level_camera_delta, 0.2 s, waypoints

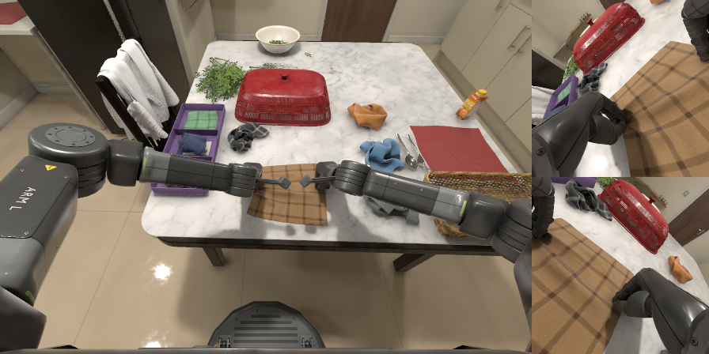R 173 626 425, 0 100 2, -9 -2 100, 0, tips 15 43 125, 21 51 126, 4 48 126, -13 47 121, -28 49 109. L -33 627 422, 1 100 2, -9 2 -100, 0, tips 15 -47 121, 21 -58 126, 4 -54 124, -13 -52 121, -28 -54 110. Base. Head 0 52. Camera 642, 0 80 60, 100 0 0

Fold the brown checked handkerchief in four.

R500496498501500500500t501507497i499499499m500501499r500503500l500503500 L499502500500500500500t503478488i499519492m500506498r500501500l500500500 B500500500 E499499
